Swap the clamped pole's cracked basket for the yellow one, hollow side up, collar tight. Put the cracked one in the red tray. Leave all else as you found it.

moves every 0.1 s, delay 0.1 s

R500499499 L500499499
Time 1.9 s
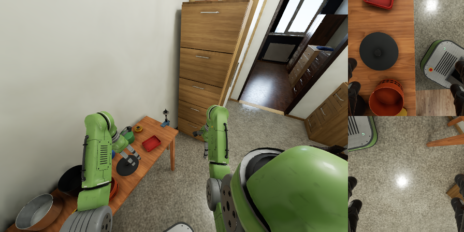C541 R539648354491599506475492597126t518426647i518574647m482574647r482426647e537617280 L434638335510599510580498440126t518574647i518426647m482426647r482574647e438607259 E475541

B501498501
B503493504
L500500499 B506487509
B509480514
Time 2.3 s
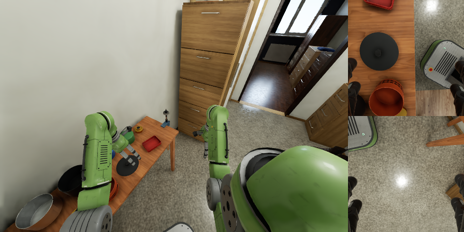C541 R540647355491599506475492597126t518426647i518574647m482574647r482426647e537616281 L434638335511599510580497440126t518574647i518426647m482426647r482574647e439607260 E475541

B512473518
B514466522
B517461526
B519456529
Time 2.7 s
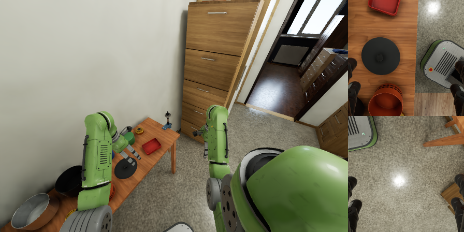C541 R539648355491599506475492597126t518426647i518574647m482574647r482426647e536617279 L434638335511599510580497440126t518574647i518426647m482426647r482574647e438607259 E475541

R501500499 B522452532
B524448535
B525445537
B526442539
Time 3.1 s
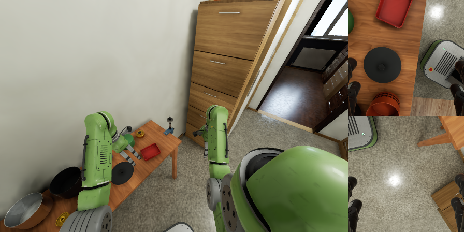C541 R539648355491599506475492597126t518426647i518574647m482574647r482426647e535617278 L433638335510599510580498440126t518574647i518426647m482426647r482574647e437607258 E475541

B528441540
B529439541
B528439541
B528439541
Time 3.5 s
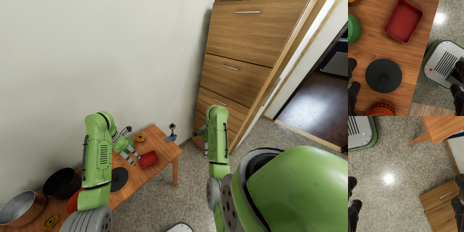C541 R539648355491599506475492597126t518426647i518574647m482574647r482426647e535616278 L433638335510599510580498440126t518574647i518426647m482426647r482574647e436607258 E475541

B528440540
B526442539
B525445537
B524449535
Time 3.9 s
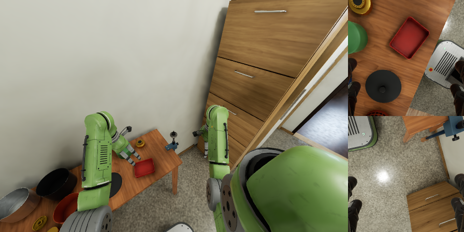C541 R539648354491599505475492597126t518426647i518574647m482574647r482426647e535616277 L433638335510599510580498440126t518574647i518426647m482426647r482574647e436607257 E475541

B522452532
B519456529
B517462525
B515467522
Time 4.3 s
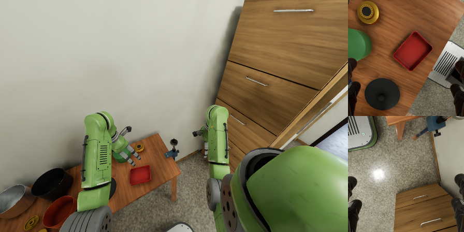C541 R539648354491599505475493597126t518426647i518574647m482574647r482426647e535616277 L433638334510599510580497440126t518574647i518426647m482426647r482574647e437607257 E475541

B512473518
B508480514
B506487509
B503493504
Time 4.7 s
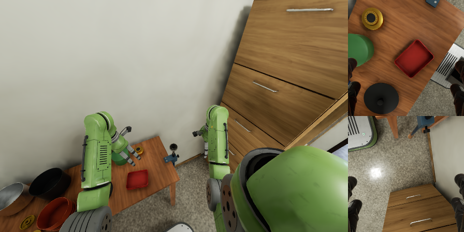C541 R539648354491599505475493597126t518426647i518574647m482574647r482426647e535616278 L433638334510599510580498440126t518574647i518426647m482426647r482574647e437607257 E475541

hold
hold
hold
hold
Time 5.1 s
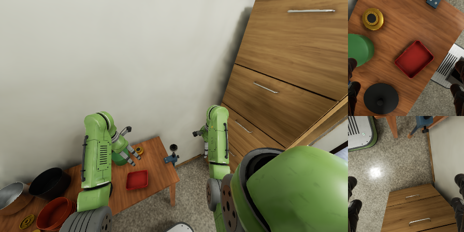C541 R539648354491599506475492597126t518426647i518574647m482574647r482426647e537616280 L433638335510599510580498440126t518574647i518426647m482426647r482574647e438607259 E475541

hold
E503501
E521506
E551515
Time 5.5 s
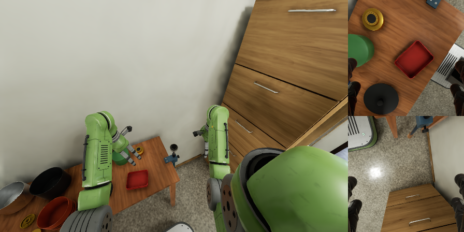C541 R540648354491599506476492597126t518426647i518574647m482574647r482426647e537616280 L434638335510599510580497440126t518574647i518426647m482426647r482574647e438607259 E475541

E583525
E603531
E604532
E585526
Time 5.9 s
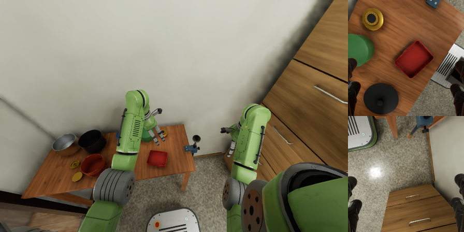C547 R580646332493599508510492599126t518426647i518574647m482574647r482426647e551614264 L474636351513599506555498416126t518574647i518426647m482426647r482574647e452605278 E495547

E552516
hold
hold
hold
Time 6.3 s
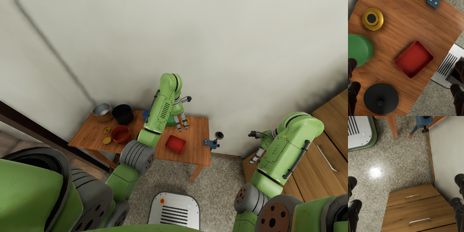C551 R601644311495599510533492594126t518426647i518574647m482574647r482426647e557613251 L502635353514599502534498406126t518574647i518426647m482426647r482574647e464604287 E508551

hold
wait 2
R492499509499505500500t500503500i500497500m500497500r500503500 L499500501503511501500t500497500i500504500m500504500r500496500
R485499521498512501500t500509500i500491500m500491500r500509500 L499501503507524503500t500491500i500509500m500509500r500491500
R477500532496517501500t500512500i500488500m500488500r500512500 L500503505510535505500t500488500i500512500m500512500r500488500
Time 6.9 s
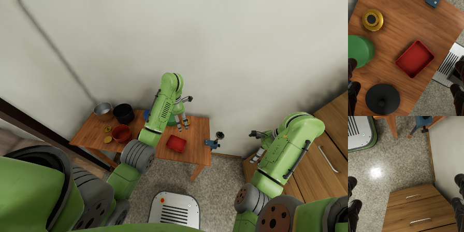C551 R600644312496599509536493593126t518427647i518573647m482573647r482427647e558613252 L502635354514599503527499404126t518573647i518427647m482427647r482573647e464604288 E509552

R471500539495521501500t500510500i500489500m500489500r500511500 L500504507511542507500t500490500i500511500m500511500r500489500
R466500541496522500500t500507500i500489500m500489500r500511500 L500503508511546508500t500493500i500511500m500511500r500489500
R462500539497522499500t500505500i500489500m500489500r500511500 L500503507511547510500t500494500i500511500m500511500r500489500
R460499536498522498500t500505500i500489500m500489500r500511500e496499515 L500503506511547511500t500495500i500511500m500511500r500489500e502508496
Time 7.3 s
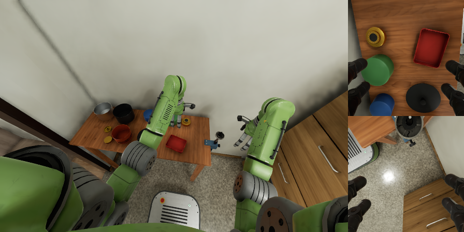C552 R588645328497600503562500578102t518440647i518559647m482559647r482441647e558611262 L503637357509599512466514407103t518560647i518441647m482441647r482559647e465604286 E509552

R461498531499520498500t500506500i500489500m500489500r500511500 L500503506511547512500t500494500i500510500m500510500r500490500
R468498524499516499500t500508500i500489500m500489500r500511500 L501503506510547513500t500493500i500504500m500504500r500496500
R477499516500511499500t500508500i500489500m500489500r500511500 L502504506510547514500t500492500i500504500m500504500r500496500
R488500508500506500500t500509500i500489500m500489500r500511500 L503504507509547515500t500499500i500507500m500507500r500493500
